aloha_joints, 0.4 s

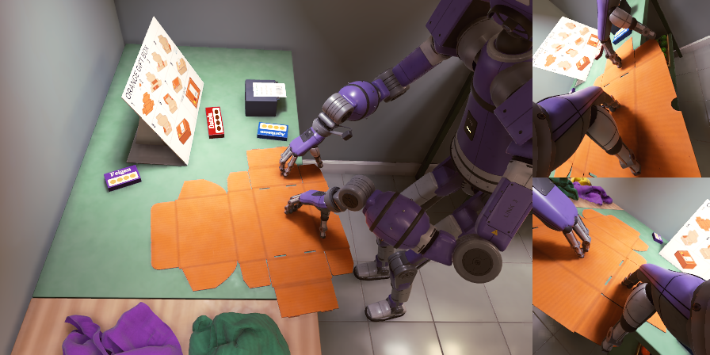R joints 32 24 -33 109 16 -72 32, 454 -89 822, -7 11 -99, 99 15 -5, 96, tips 15 -12 123, 21 106 124, 5 108 125, -13 107 122. L joints 45 35 -47 104 35 -59 -15, 475 106 819, 19 19 -96, -55 83 6, 96, tips 15 12 123, 20 -106 124, 4 -106 125, -13 -107 122. Torso joints 478. Base. Camera 729 719 1773, -13 -63 -77, -99 12 6
[0.785, 0.618, -0.819, 1.809, 0.613, -1.030, -0.256, 1.00, 0.015, 0.012, 0.123, 0.020, -0.106, 0.124, 0.004, -0.106, 0.125, -0.013, -0.107, 0.122, 0.567, 0.424, -0.569, 1.902, 0.286, -1.261, 0.562, 1.00, 0.015, -0.012, 0.123, 0.021, 0.106, 0.124, 0.005, 0.108, 0.125, -0.013, 0.107, 0.122, 0.478, 0.000, 0.000, 0.000]

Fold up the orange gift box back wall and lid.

[0.800, 0.624, -0.830, 1.801, 0.649, -1.031, -0.295, 1.00, 0.015, 0.012, 0.123, 0.022, -0.104, 0.125, 0.004, -0.106, 0.125, -0.013, -0.107, 0.122, 0.563, 0.424, -0.567, 1.904, 0.290, -1.281, 0.572, 1.00, 0.015, -0.012, 0.123, 0.021, 0.106, 0.124, 0.004, 0.100, 0.127, -0.013, 0.107, 0.122, 0.478, 0.000, 0.000, 0.000]
